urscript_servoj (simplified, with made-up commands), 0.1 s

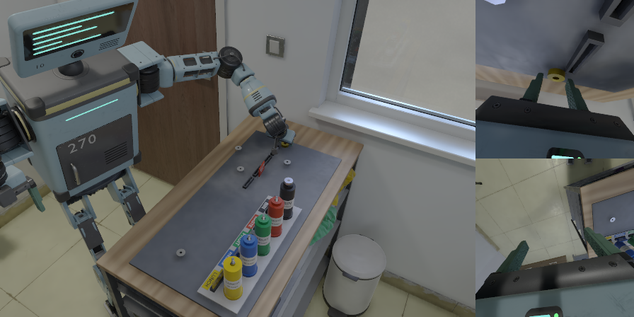R joints 125 68 -80 117 -72 108 -137, 375 -333 358, 9 1 -100, -17 99 0, 110. L joints 93 79 -110 87 54 -79 127, 344 689 31, -16 59 -79, -96 -26 0, 44. Torso joints 489. Base. Camera 1141 -373 1025, -55 54 -64, 70 72 0
right: servoj([2.1837, 1.1790, -1.3959, 2.0469, -1.2647, 1.8857, -2.3845])
right: rq_move(0)
left: servoj([1.6208, 1.3872, -1.9150, 1.5227, 0.9461, -1.3726, 2.2132])
left: rq_move(152)
set_torso([0.489])
set_base([0.000, 0.000, 0.0000])

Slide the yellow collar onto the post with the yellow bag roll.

left: servoj([1.6098, 1.3790, -1.9175, 1.5135, 0.9460, -1.3606, 2.2195])
